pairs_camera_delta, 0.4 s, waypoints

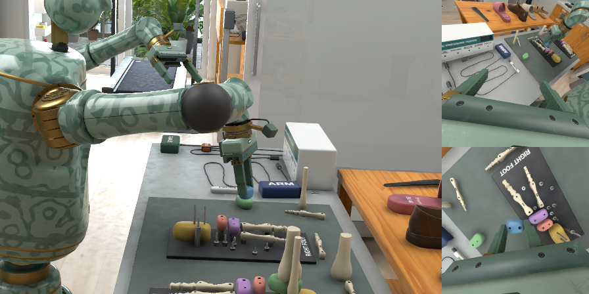R 56 92 1500, 14 97 22, -34 25 -91, 36. L -108 -198 1901, 54 74 -39, -66 8 -75, 110. Base. Camera 635, 6 -96 -28

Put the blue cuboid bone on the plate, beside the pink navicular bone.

R: position x=-23 y=+4 z=-44 rotation rx=-1.8 ry=+24.7 rz=+7.3 grip=-10 | L: position x=+0 y=+0 z=+0
